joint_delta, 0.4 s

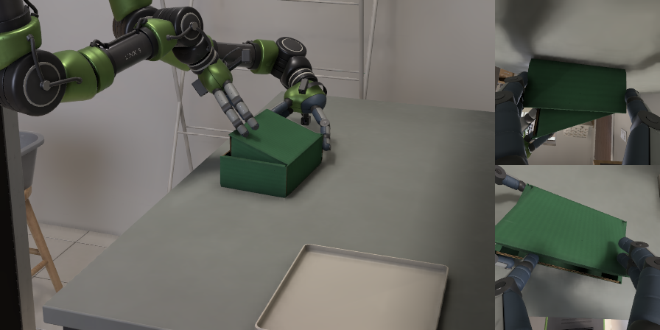R joints -64 5 97 -10 -63 129, 395 186 95, 64 -15 -75, 13 -95 29, 110, tips 0 -64 146, 12 63 147, -12 63 146. L joints 38 7 75 65 -86 150, 458 288 40, -9 -83 -56, 99 -11 0, 126, tips 0 75 145, 12 -70 147, -12 -74 145. Torso joints 718. Base. Camera 721 -1247 558, -21 91 -35, 97 23 2

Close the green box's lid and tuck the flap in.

R515494514545486459497t500504501i500500500m500500500 L501500499500498497488t500488504i500511503m500502501 B500500500
